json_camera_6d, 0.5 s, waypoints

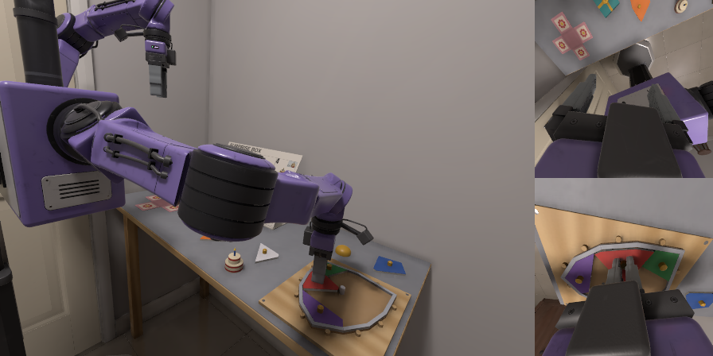R 125 237 598, -8 97 24, 35 -20 91, 11. L -309 -245 703, -8 97 24, 26 26 -93, 94. Base. Camera 399, 8 -97 -24
{"right": {"position": [0.125, 0.237, 0.598], "rotation": [-0.932, -0.158, 0.326, 0.354, -0.198, 0.914], "gripper": 0.011}, "left": {"position": [-0.309, -0.245, 0.703], "rotation": [0.963, 0.012, 0.270, 0.258, 0.256, -0.932], "gripper": 0.094}, "base": [0.000, 0.000, 0.000]}

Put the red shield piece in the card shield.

{"right": {"position": [0.123, 0.240, 0.601], "rotation": [-0.929, -0.159, 0.335, 0.362, -0.197, 0.911], "gripper": 0.000}, "left": {"position": [-0.309, -0.245, 0.703], "rotation": [0.963, 0.014, 0.271, 0.259, 0.252, -0.932], "gripper": 0.094}, "base": [0.000, 0.000, 0.000]}
